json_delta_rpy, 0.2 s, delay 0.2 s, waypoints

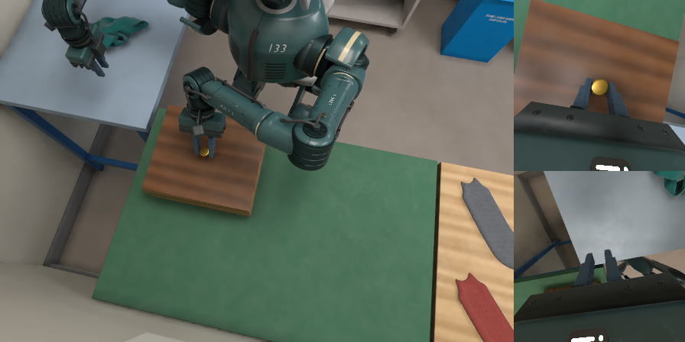R 357 -378 153, 0 0 -100, -94 -34 0, 20. L 402 5 113, 41 19 -89, 35 -94 -4, 29. Base. Camera 620 314 961, -27 -17 -95, -53 85 0

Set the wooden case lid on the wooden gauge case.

{"right": {"position": {"x": 0.5, "y": -0.2, "z": -0.5}, "rotation": {"roll": -0.3, "pitch": -0.1, "yaw": -0.5}}, "left": {"position": {"x": -1.1, "y": -0.8, "z": -9.1}, "rotation": {"roll": -1.0, "pitch": -2.1, "yaw": 0.0}, "grip": 0.00}}
